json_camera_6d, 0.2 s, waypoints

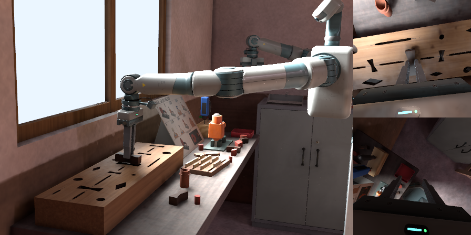R 435 -186 2563, -2 99 17, 99 0 13, 73. L -176 134 1600, -7 98 19, -30 16 -94, 18. Base. Camera 528, 2 -99 -17
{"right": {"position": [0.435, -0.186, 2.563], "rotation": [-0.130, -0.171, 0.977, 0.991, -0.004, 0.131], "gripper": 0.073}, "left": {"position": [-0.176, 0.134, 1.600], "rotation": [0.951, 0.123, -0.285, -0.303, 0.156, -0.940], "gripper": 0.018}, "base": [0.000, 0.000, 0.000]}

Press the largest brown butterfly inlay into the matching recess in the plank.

{"right": {"position": [0.435, -0.186, 2.564], "rotation": [-0.133, -0.173, 0.976, 0.991, -0.006, 0.134], "gripper": 0.073}, "left": {"position": [-0.175, 0.140, 1.602], "rotation": [0.950, 0.121, -0.287, -0.303, 0.155, -0.940], "gripper": 0.000}, "base": [0.000, 0.000, 0.000]}
